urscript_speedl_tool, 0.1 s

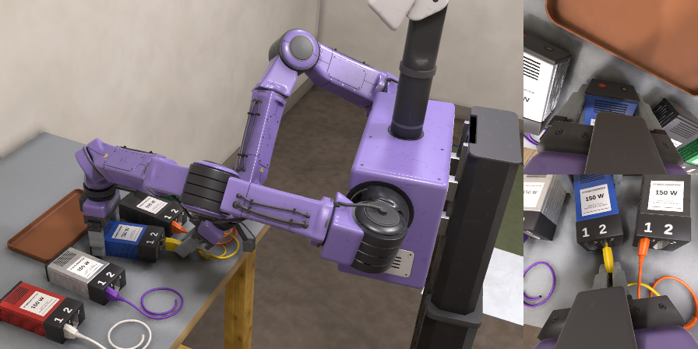R -133 943 1132, -64 76 11, 16 0 99, 12. L -311 944 1154, 0 100 0, 16 0 99, 79. Camera 964, 2 55 84, 100 -4 0

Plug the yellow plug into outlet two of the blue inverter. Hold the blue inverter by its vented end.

speedl(in_tool([0.006, -0.001, 0.006, 0.00, 0.00, 0.00]), a=5) # right
rq_move(255) # right
speedl(in_tool([0.000, 0.000, 0.000, 0.00, 0.00, 0.00]), a=5) # left
rq_move(68) # left
